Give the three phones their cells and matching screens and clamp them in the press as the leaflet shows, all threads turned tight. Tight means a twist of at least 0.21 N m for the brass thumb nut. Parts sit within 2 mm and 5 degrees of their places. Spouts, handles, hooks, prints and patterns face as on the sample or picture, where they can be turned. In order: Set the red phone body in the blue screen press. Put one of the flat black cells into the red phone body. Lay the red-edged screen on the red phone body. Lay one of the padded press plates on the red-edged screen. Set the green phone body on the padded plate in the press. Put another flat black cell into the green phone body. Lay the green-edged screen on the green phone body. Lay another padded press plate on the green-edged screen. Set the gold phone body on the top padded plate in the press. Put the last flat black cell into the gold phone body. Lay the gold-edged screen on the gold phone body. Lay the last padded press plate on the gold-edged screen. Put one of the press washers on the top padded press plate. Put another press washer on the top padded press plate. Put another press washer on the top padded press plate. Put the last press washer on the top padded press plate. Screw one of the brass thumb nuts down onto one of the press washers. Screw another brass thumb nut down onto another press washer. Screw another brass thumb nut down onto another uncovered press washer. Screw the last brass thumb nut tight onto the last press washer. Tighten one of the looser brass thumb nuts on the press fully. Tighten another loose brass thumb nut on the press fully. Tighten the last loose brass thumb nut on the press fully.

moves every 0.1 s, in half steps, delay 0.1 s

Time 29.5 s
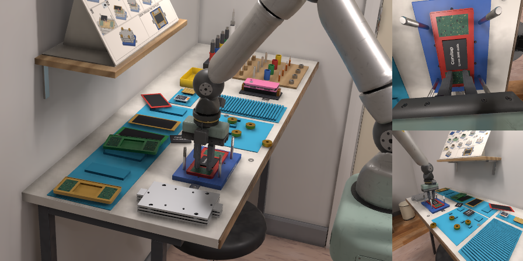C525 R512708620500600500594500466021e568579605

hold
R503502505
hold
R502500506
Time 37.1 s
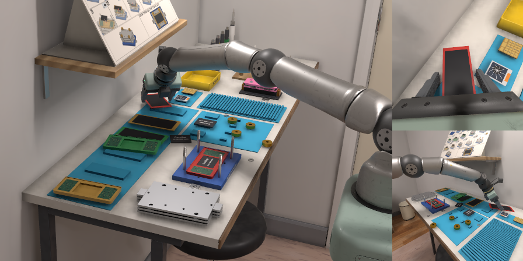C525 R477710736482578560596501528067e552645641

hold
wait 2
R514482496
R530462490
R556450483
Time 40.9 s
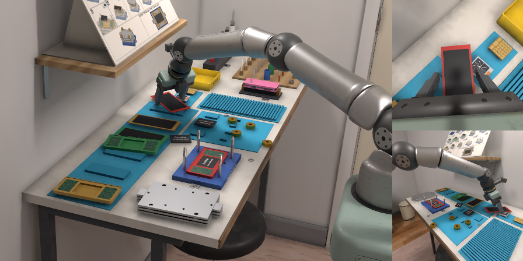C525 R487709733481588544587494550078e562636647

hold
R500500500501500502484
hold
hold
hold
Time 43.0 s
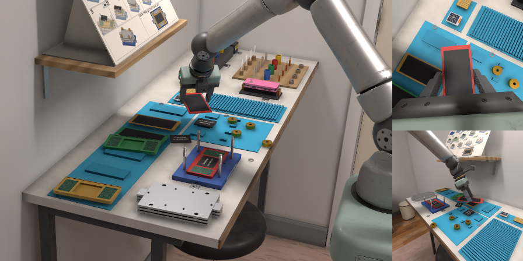C525 R507692692494588547598497519067e570589622

R514478397500526500500
R514478397499526502500
R514482397499526502500
R514488395498528501500e507476448
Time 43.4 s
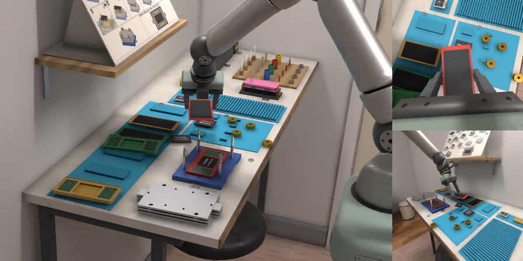C525 R511687669501588547600499499067e570579606

R516494395500528500500e504482453
R516500395500526500500e502484454
R513504393501526502500
R513514401501526502500
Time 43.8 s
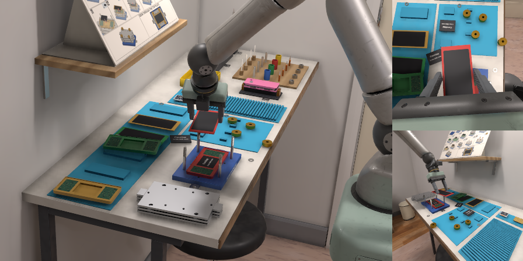C525 R514686646510588546598500479067e571574595

R512540427498518501500
R507568455498510501500
R503572481500506500500
R500558494
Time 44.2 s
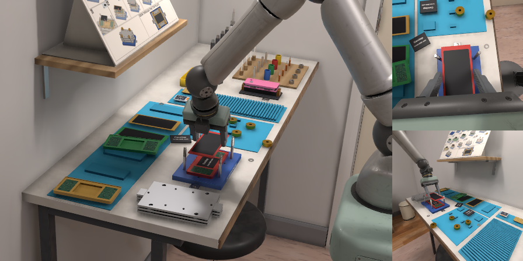C525 R516696631515588545594500467067e566576589

R499542498
R500528500
R500512500
hold
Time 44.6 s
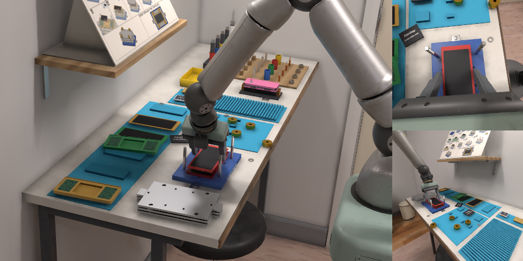C525 R516705631515588545594501466067e560580589

hold
hold
R500500500
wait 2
R500504500502500501500
R500508500507500502500
R500506500
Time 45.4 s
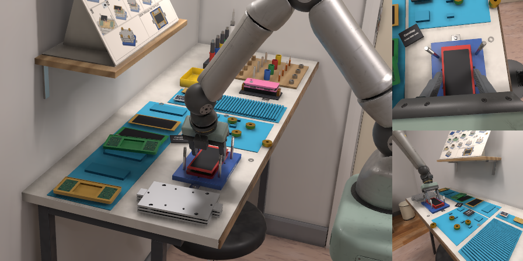C525 R516705631515588545594501466067e559581589

R500504500
hold
R499502498
R501500498
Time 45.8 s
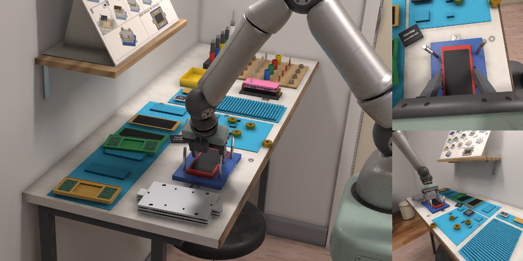C525 R516706631514587547594503466067e558582588

R501500498499500498500
hold
R500500500497500497500
R500502500
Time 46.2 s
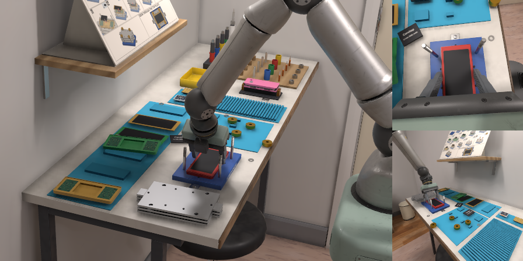C525 R516706631515587547594502466067e558582588

R500502500498500501500
hold
hold
hold
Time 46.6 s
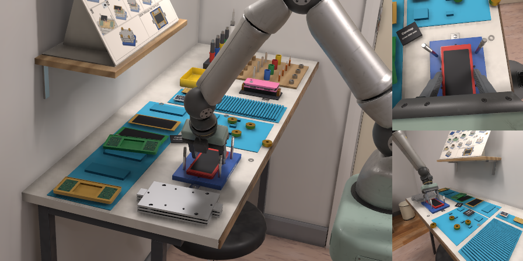C525 R516707631516588546594501467067e558582589

R500500500500500500540
hold
hold
hold
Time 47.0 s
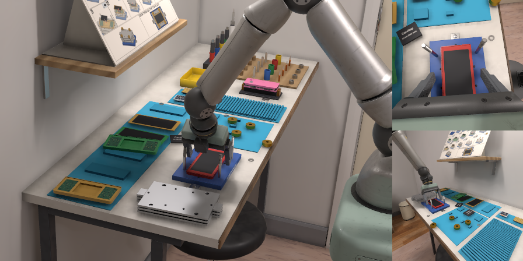C525 R516707631516588546594501467107e558582589

R500496500500502500500
R502478499500510500500e513492509
R501456498500518500500
R501438496498526501500
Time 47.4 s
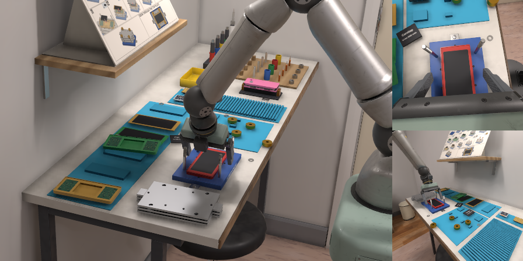C525 R516705631517588545593501464107e559581590

R498432486496532501500
R494446470493534504500
R486466454489532507500
R478486440486530510500
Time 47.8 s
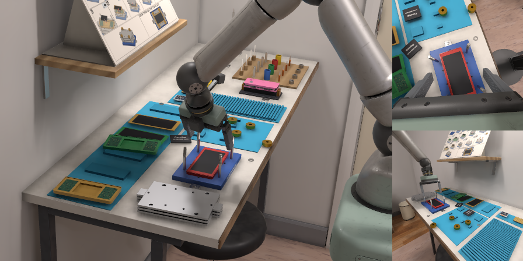C525 R516691627525589537582501443107e565577589

R475498430485530512500
R475502428485530514500
R473502429487530514500
R470502427488528516500
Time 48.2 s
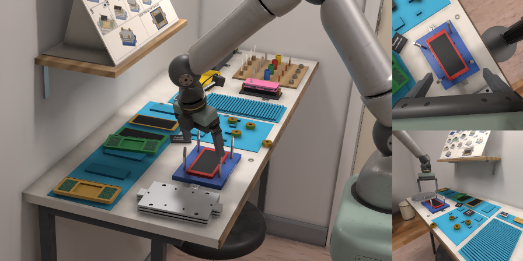C525 R511690613523595522567501426107e565576587

R471506429488528518500
R474516432488530518500e499500496
R472526435490530517500e493504498
R473532439492530517500
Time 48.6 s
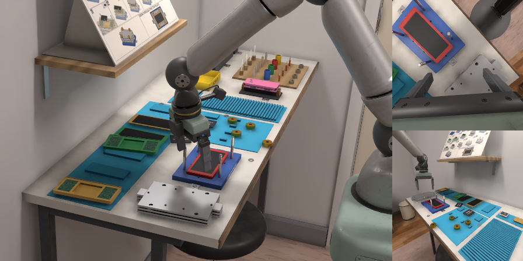C525 R505691597515599509549501413107e565576585

R476536440492528517500
R480534449493524514500
R483526461497520511500e486506471
R488518472498514507500e490504470
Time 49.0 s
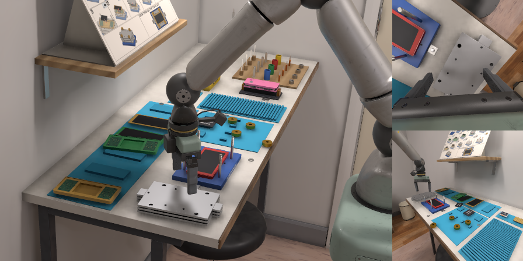C525 R499699584504600501529500404107e562577582

R492512484497508505500e492504479
R497506495e497502490
Re499500498
hold
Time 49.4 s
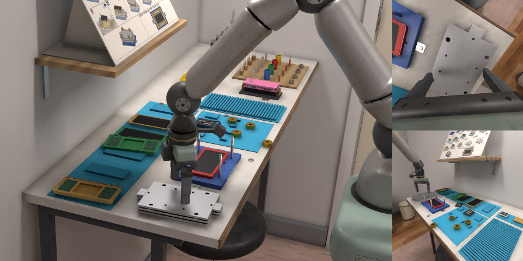C525 R497702580500600500522500402107e560578577

hold
hold
R500514500
R501528502e481512484
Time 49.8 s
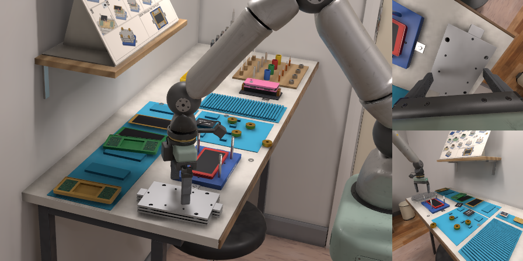C525 R497702580500600500522500402107e560578577

R501530502502500499500e482514480
R499520498e488510487
R500510500e492506494
Re498502499
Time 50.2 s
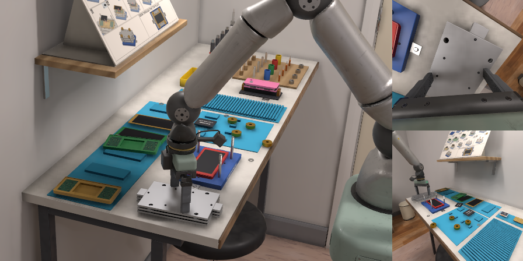C525 R497707580500600500522500402107e557581575

hold
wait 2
R500502500500500500484
hold
hold
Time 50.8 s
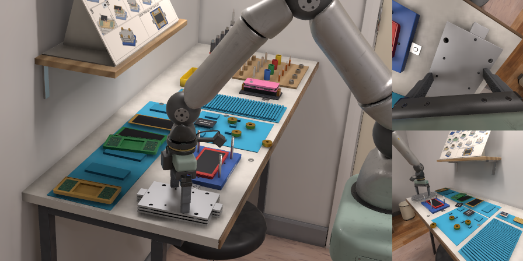C525 R497707580500600500522500402094e557581575

hold
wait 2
R501486502500490500500e506494492
R501470502500480500500e515486488
R501456504500470500500
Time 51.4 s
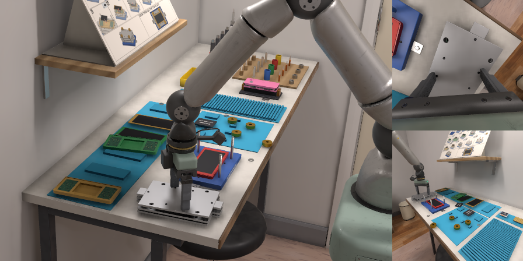C525 R497706580500600500527500404095e557580574

R503450512500464500500
R509456525500464500500
R513464534500464500500
R515470542500462500500
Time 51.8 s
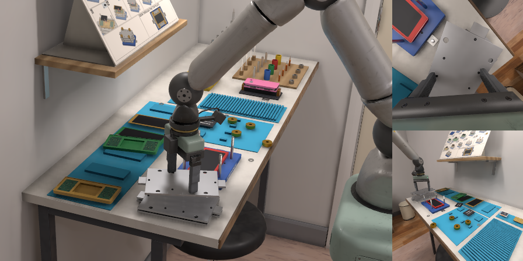C525 R499696584500600500552500414095e563576576

R516470545500462500500
R519472547500462500500
R519476547500462500500
R519482549500464500500
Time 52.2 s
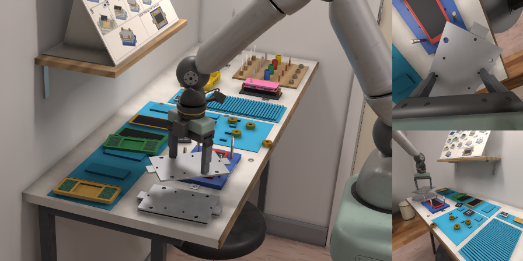C525 R502690594500600500575500433095e569573581

R518488551500464500500
R518492551500462500500
R520496553500462500500
R520498553500464500500
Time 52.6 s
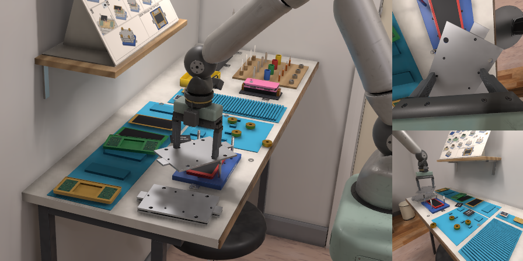C525 R507688605500600500591500458095e573571586

R520498553500464500500
R520498553500462500500
R520498553500462500500
R518498551500464500500
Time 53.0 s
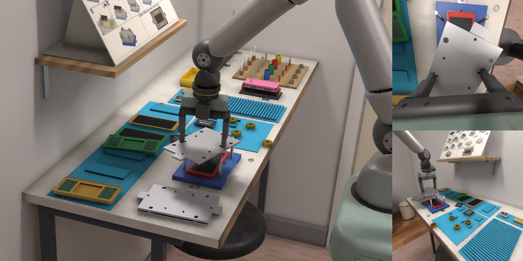C525 R511688617500600500599500485095e576571592

R517498549500464500500
R516500543500468500500
R514502536500476500500
R510506522500484500500
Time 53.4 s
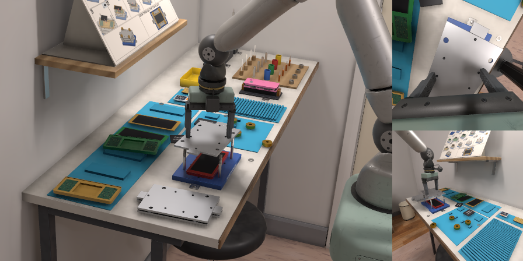C525 R515688627500600500599500511095e578571598

R504510509
R501508502500498500500
hold
hold
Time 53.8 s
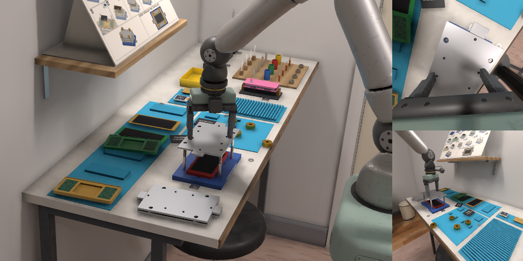C525 R516690629500600500599500516095e578572600

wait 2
R500506500
R500512500
R500518500
R500522500e491510515
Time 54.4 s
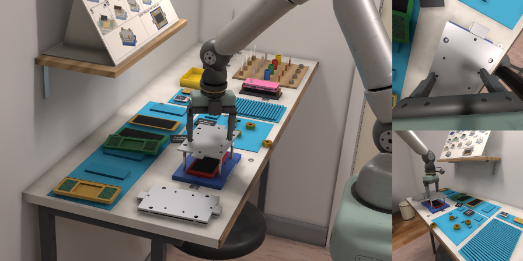C525 R516692629500600500599500516095e577573600

R500536500
R502546501
R500542500
R500532500
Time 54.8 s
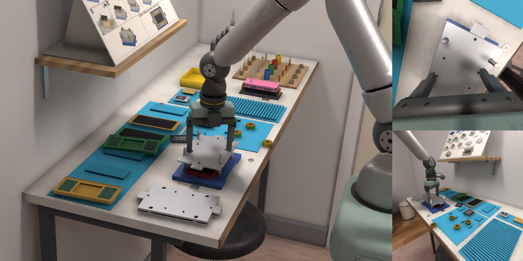C525 R516702629500600500599500516095e572577604

R502522499
R500514500
hold
hold
